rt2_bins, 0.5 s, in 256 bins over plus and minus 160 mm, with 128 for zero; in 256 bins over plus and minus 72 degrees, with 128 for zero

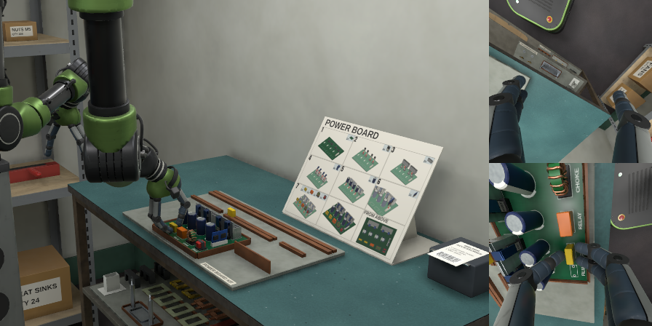R 421 67 42, 18 -3 -98, -97 16 -18, 15, tips 0 -17 146, 12 15 147, -12 15 147. L 324 412 175, 0 0 -100, -35 94 0, 126, tips 0 75 145, 12 -74 147, -12 -74 147. Base. Camera -493 -1193 654, 65 71 -28, 73 -68 0

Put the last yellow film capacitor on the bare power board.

0 153 126 167 128 127 129 217 128 127 128 128 130 128 128 129 128 128 128 128 128 128 128 0 128 128 128 128 128 128 128 128 128 128 128 128
